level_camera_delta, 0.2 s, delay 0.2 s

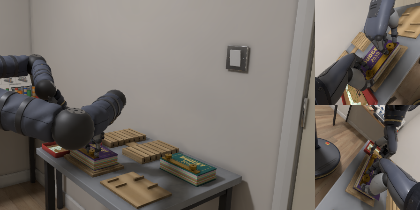R -209 406 1081, 0 100 0, -68 0 73, 21, tips 15 22 124, 15 72 126, 7 44 74, -9 40 66, -22 39 60. L -288 405 1173, 0 100 -1, -94 0 -33, 21, tips 15 -22 124, 15 -71 125, 7 -44 74, -10 -40 66, -22 -39 59. Base. Camera 482, 1 21 98, 100 -4 0

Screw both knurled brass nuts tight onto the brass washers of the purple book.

R500499500501416500499t500500500i500500500m500500500r500500500l500500500 L501500500501417500501t500500500i500500500m500500500r500500499l501500499
